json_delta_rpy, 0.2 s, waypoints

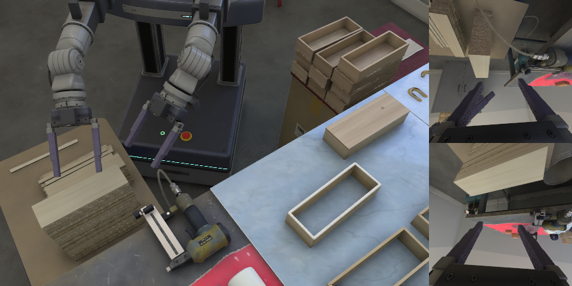R 753 -57 337, 76 24 -60, -29 96 0, 80. L 678 71 329, 65 -41 -64, 54 84 0, 80. Camera 1214 327 1113, -60 -10 -80, -16 99 0

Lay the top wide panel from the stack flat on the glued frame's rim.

{"right": {"position": {"x": 2.1, "y": -79.8, "z": -8.5}, "rotation": {"roll": -0.9, "pitch": 2.4, "yaw": -9.3}}, "left": {"position": {"x": 22.1, "y": -74.5, "z": -44.7}, "rotation": {"roll": 8.9, "pitch": 13.6, "yaw": -8.1}}}
